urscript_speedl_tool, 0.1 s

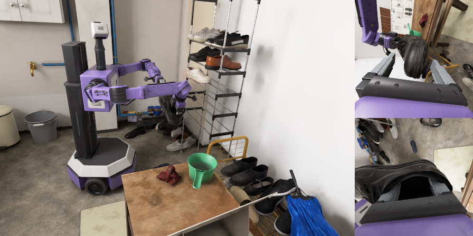R 20 539 1210, -18 89 42, 34 46 -82, 74. L -64 474 1373, 38 41 -83, -14 91 38, 94. Base. Camera 1277, 3 43 90, 100 -6 0

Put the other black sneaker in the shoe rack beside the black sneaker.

speedl(in_tool([0.000, 0.000, 0.000, 0.00, 0.00, 0.00]), a=5) # right
rq_move(1) # right
speedl(in_tool([-0.001, -0.005, 0.092, 0.00, 0.00, 0.00]), a=5) # left
rq_move(0) # left
set_base([0.000, 0.000, 0.00])
